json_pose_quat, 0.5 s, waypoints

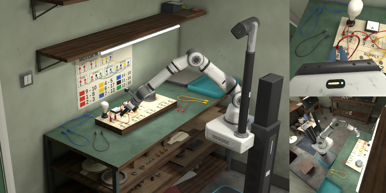R 570 528 136, 59 27 -76, 41 -91 0, 11. Base. Camera -1267 2177 1337, 65 -65 -40, -71 -71 1
{"arm": {"position": [0.570, 0.528, 0.136], "rotation": [0.073, -0.918, -0.199, -0.337], "gripper": 0.011}, "base": [0.000, 0.000, 0.000]}

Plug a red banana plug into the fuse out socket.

{"arm": {"position": [0.570, 0.526, 0.091], "rotation": [0.074, -0.916, -0.204, -0.337], "gripper": 0.000}}
